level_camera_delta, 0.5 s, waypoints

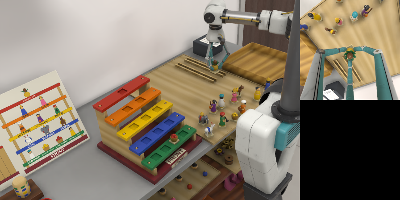R 239 863 1467, 1 100 0, -96 1 28, 26, tips 0 -19 199, 17 10 199, -17 10 199. Base. Camera 1028, -5 57 82, 100 9 0

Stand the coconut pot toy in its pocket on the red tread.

R315422388499497500485t500506499i493496498m508495498 B500500500
